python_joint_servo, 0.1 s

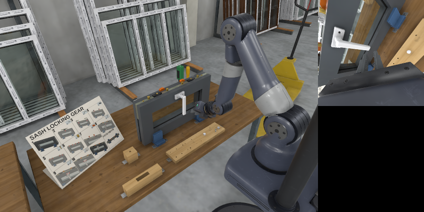R joints 0 47 124 3 -44 44, 504 -9 937, 79 -4 -62, -47 -69 -55, 19. Torso joints 588. Base. Camera -145 659 1629, 68 -46 -57, -59 -81 -6
arm.servo_j([0.005, 0.828, 2.166, 0.048, -0.759, 0.773])
arm.gripper.move(0.019)
torso.move(0.588)
base.move(0.000, 0.000, 0.000)

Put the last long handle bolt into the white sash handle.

arm.servo_j([0.030, 0.808, 2.150, 0.034, -0.621, 0.642])
